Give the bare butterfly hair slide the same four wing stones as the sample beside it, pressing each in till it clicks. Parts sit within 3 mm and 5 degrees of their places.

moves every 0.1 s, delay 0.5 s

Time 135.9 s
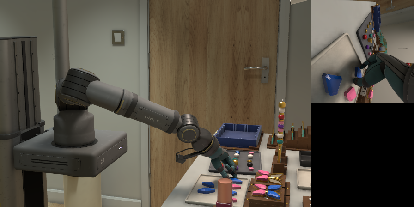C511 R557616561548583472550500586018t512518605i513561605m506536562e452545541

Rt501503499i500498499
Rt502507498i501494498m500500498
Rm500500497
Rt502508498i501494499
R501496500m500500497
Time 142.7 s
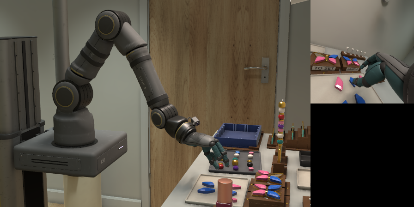C511 R545600544552585491541465415021t512516605i513562606m505537562e470506590

hold
hold
hold
R500501499500500500500
hold
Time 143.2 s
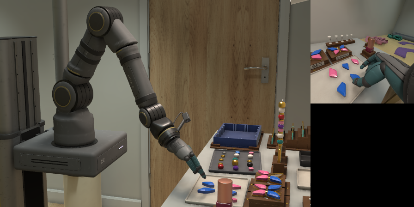C511 R532607544558581506513498401021t512516605i513562606m505537562e464503587

hold
R505508497
R509516495
R511521495500501500500
R509521496
R506514498
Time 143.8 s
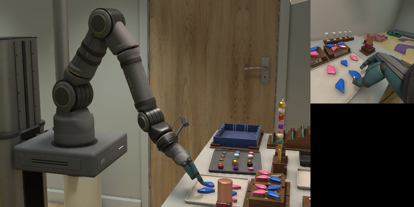C511 R531609544558581507511500401021t512516605i513562606m505537562e466505586

hold
R501503500
hold
hold
Rt500504500i500496500
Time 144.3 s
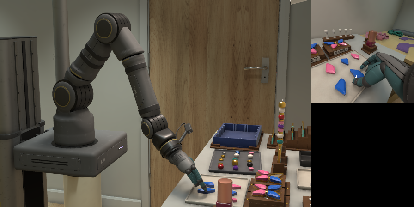C511 R534615543558581507511500401021t512516605i513562606m505537562e471509583

Rt500506500i500493500
hold
Rt499506499i500493499
Rt499506499i500492499
hold
Rt499502499i500496499
Rt500505499i501493498m500500498
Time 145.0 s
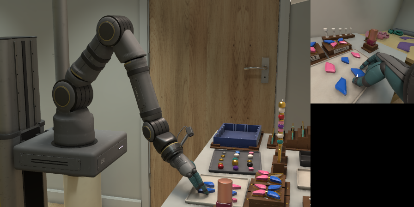C511 R534616542559581506510500401018t514518605i513561606m505537562e472510582

Rm500500497
Rt500506499i501492498
R500500500i500493498m500500497
R502492501
R505483501500499500500
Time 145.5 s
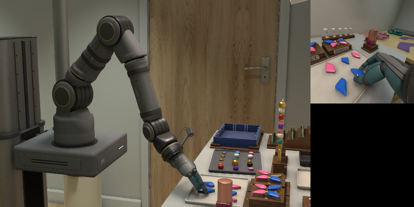C511 R534616542559581506510500401011t513523605i513556606m505537562e472510582

R516471504500497500500i501494499m500500497
R528465507500494500500t500504499i501496499m500500498
R544467511500488500500t500505499m500500499
R556473514500483500500m500500501
R564483515500478500500
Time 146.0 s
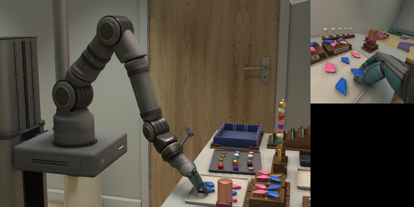C511 R535616542558581506511500401011t514522605i513555605m505537558e472510582

R568490516500475500500
R569496516500475500500
R568499516500476499500t500506499i500495499
R565503515500480499500i500494499
R560505514500485499500t500507499i500493499m500500499
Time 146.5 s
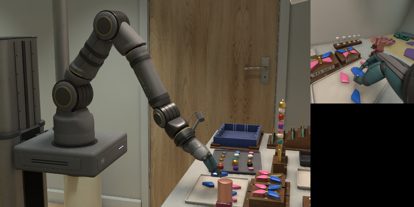C511 R546605546557581512521500402011t513522605i513555605m505537556e469506587

R548509512500490499500
R535511509t501507498
R520509505i501493498m500500499
Rt500505498i501494498
Rt500504499i501495499m500500501
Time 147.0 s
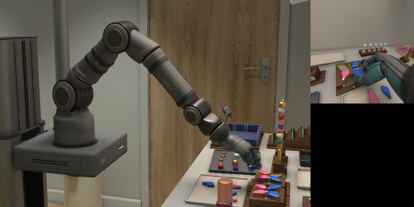C511 R573603553550581530551500414011t513523605i513556605m505537557e478515580

hold
R500500500
hold
R500502500501500500500
R500506500502501501500
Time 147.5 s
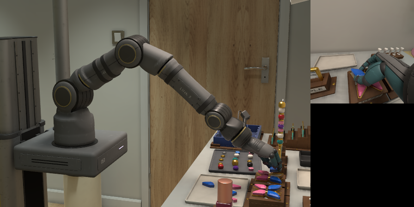C511 R586606556548581534558500419011t513522604i512555605m505537555e485525579

R500509499
R500510499
R500508499
hold
hold
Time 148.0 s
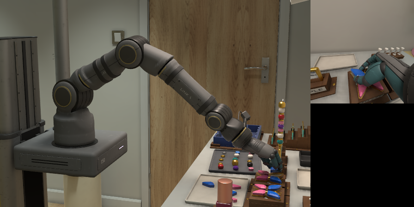C511 R587606557548581534558500419011t513522604i513555606m505537556e485525579

hold
Rt500504499i500497499
Rt500501500i500499500
Rt500499500i500501500
Rt500498500i500501500
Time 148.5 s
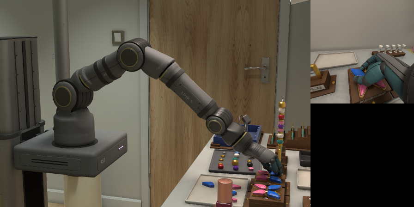C511 R587610556548581535557501418011t513522604i513555606m505537556e486527578

Rt500498500i500502500
Rt500497500i500502500
Rt500496500i500504500
Rt500498500m500500502
Rm500500504
Rm500500505
R499498500
R498491497
R496482492m500500501
R492477479
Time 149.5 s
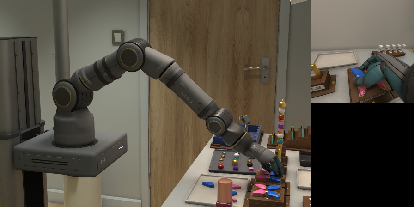C511 R587610556548581535557501418018t513518604i513560606m505537557e487527578

R487477468
R486483464
R487490467
R491495478
hold
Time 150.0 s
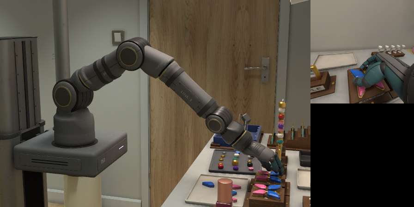C511 R586608556548581535557501418019t513518604i513561606m505537562e486526578

hold
hold
hold
R499501501t500505500i500493500
R498501502
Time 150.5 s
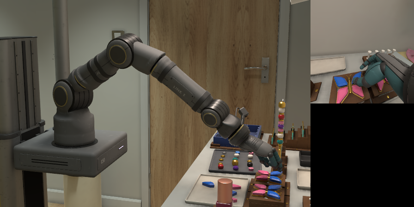C511 R582601544548581535557501418019t513518604i513561606m505537562e480524571

R496501504t500505500i500493499
R494502505t500504500i501492499
R493502507t500504500
R492503508t499504500
R491505509t499504500i500496500
R490506509t500505500
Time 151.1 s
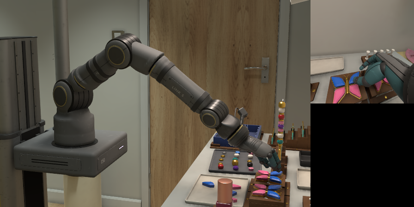C511 R581602543548581535557501418013t513521604i513557606m505537562e479524570

R491507508t500505500i500496500
R493507507t500505500i500496500
R496507505t500505500i501496500
R498507503t500505500i501496500
R499511501t500502500i500499500
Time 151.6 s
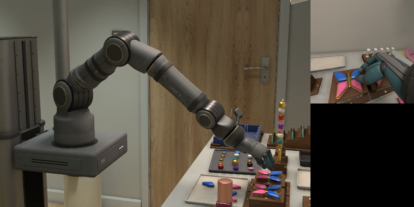C511 R578603546548581535557501418003t513527605i514549605m505537562e478522570

R499516501t501506498i501494498m500500499
R499519500t501508497i501492497m500500497
R499520500t500505498i500495498
R499521501t500507498i500494498m500500497
R499519501i501494498m500500497
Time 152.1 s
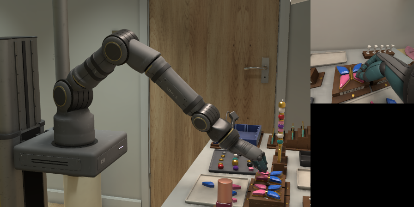C511 R576605549548581535557501418000t513533605i514544606m505537562e477521570

R499506502
R499493504m500500498
R502489511t500510497m500500498
R505488519
R507493524
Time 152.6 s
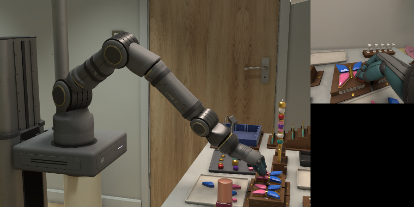C511 R576608548550580534557499418000t513532605i515540604m505537559e478523568

R508500525
R506509519
R504515510
R501519504
R500521501
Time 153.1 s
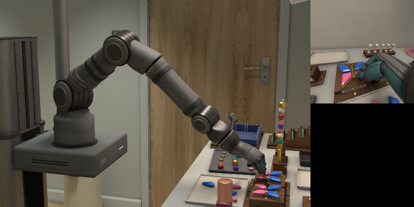C511 R576606551548581535557501418000t513534605i515542605m505537556e478521572

R501522502
R502519502
R503506502
R504494502
R512490502
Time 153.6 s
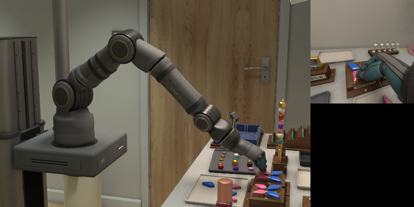C511 R578607557548580535557501418000t514534605i515542605m505537555e481521576

R521489500
R526493498
R527501496
R520509497
R512515498
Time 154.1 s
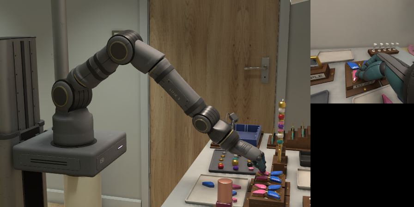C511 R578608557548580535557501418000t515534605i515542605m505537555e481521575

R504519499
R501521500
R500522501t498506498i500494498
R500519501t497507498i500494498
R501507501
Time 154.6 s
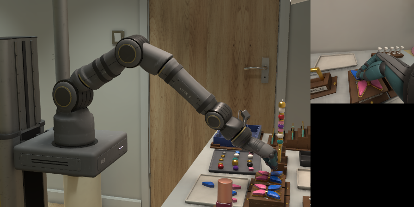C511 R587606557547581535558502418000t513534605i515542605m505537555e486525579

R500494500
R497490490
R493489478i501495498m500500501
R489493467t499507498
R488501465t500506498i501496498m500500502
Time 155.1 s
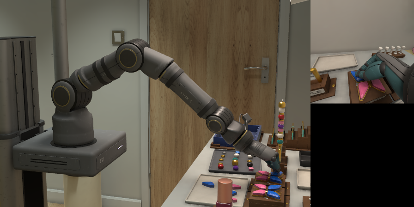C511 R588608556550580534557500418000t516534605i515542605m505537555e487528578

R491510474t500504499i500501500m500500503
R495515485t500504499m500500504
R498518494m500500504
R499521498m500500503
R500521500
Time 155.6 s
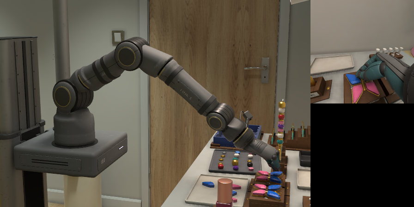C511 R586605551548581535557501418000t513533605i514541605m505537556e485526576

R501519500m500500501
R501506501
R501492501
R498479502
R493469502
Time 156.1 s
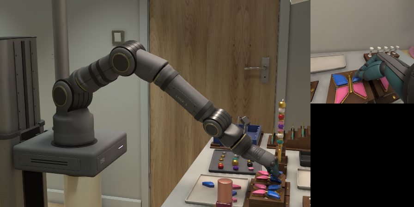C511 R584608544549580535557501418000t518532606i515541605m505537561e483529569

R486467502
R483474503
R486485502
R492492501i500499500
hold
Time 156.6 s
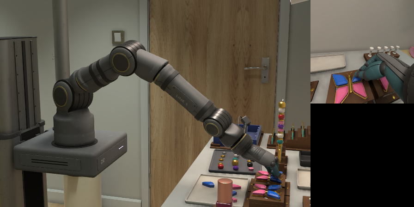C511 R584607544548581535558502418000t515532606i514541605m505537562e482528570

Rt499507498i501497499
Rt499507498i501496499m500500499
Rm500500498
Rt499506498i500495498
hold
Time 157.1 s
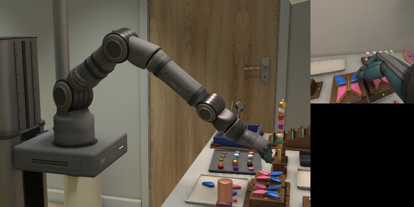C511 R579597545548581535557501418000t514533605i514542605m505537562e477520572

Rm500500499
R500499500
R498494500t499495501i500505502
R496487501t498473502i498528502m500500502
R488478503t499457499i498543499m500500503
R479472506t500461497i500538497
R470471509
R464474511
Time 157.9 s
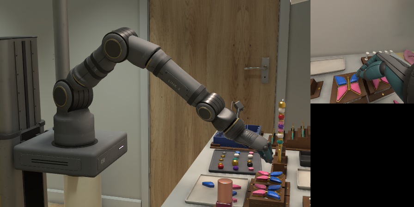C511 R579597545548581535557501418000t514535605i514544605m505537559e477519572

R466480510i500502499
R472485509
R483491506
R491496503
hold
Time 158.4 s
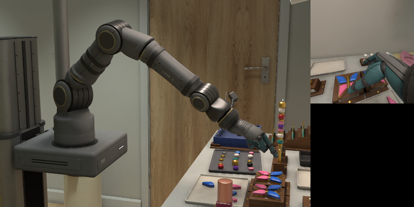C511 R573589547548581535557501418056t513493604i513587605m505537562e471513574

hold
hold
hold
hold
hold
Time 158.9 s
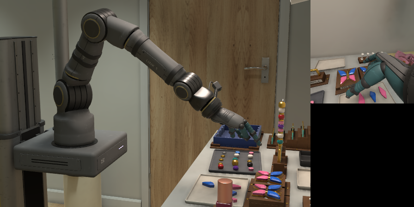C511 R563583550548581535557501418061t513489603i513589604m505537562e462506577

hold
hold
hold
hold
hold
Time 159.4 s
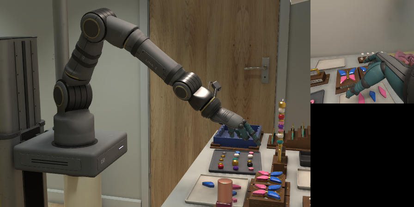C511 R563583550548581535557501418061t513489603i513589604m505537562e461506577

hold
hold
hold
hold
hold
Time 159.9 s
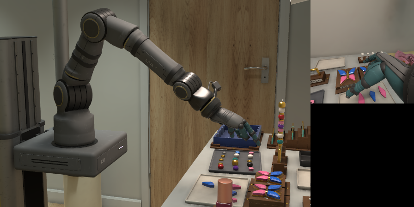C511 R563583550548581535557501418061t513489603i513589604m505537562e461506577

done
